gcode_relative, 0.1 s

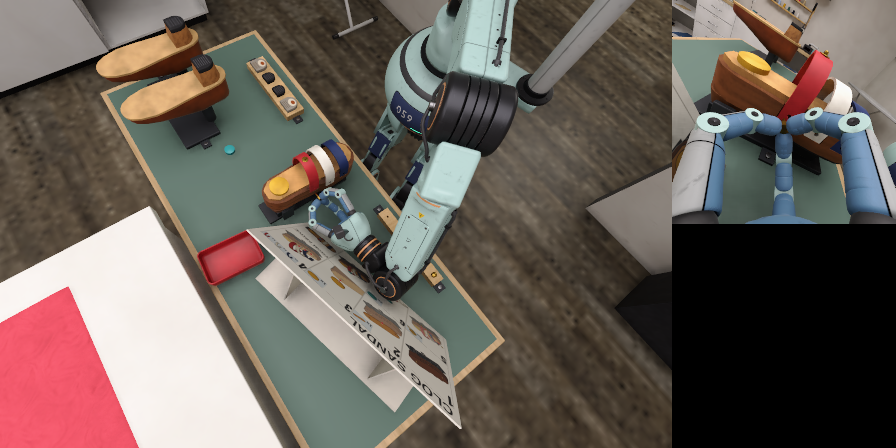R 469 -11 84, -13 -99 -5, -99 13 0, 7, tips 0 -12 132, 10 6 132, -10 5 132. Base. Camera 708 186 746, -31 -18 -94, -65 75 7

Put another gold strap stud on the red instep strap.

G91 G1 X-3.4 Y-3.4 Z0.2 A0.0 B0.0 C0.0 S0.0
